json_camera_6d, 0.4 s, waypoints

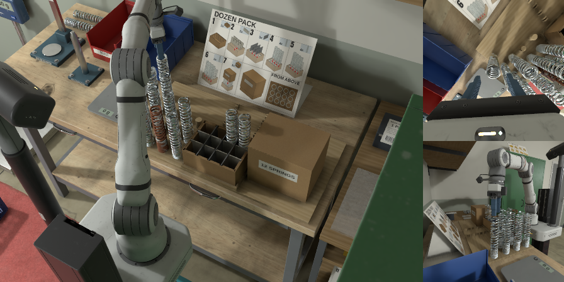R -185 -321 1642, 5 64 77, 28 73 -62, 58. Base. Camera 1300, -5 -64 -77
{"arm": {"position": [-0.185, -0.321, 1.642], "rotation": [0.959, -0.243, 0.143, 0.278, 0.730, -0.624], "gripper": 0.058}, "base": [0.000, 0.000, 0.000]}

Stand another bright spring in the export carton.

{"arm": {"position": [-0.183, -0.290, 1.681], "rotation": [0.959, -0.243, 0.143, 0.278, 0.731, -0.624], "gripper": 0.058}, "base": [0.000, 0.000, 0.000]}
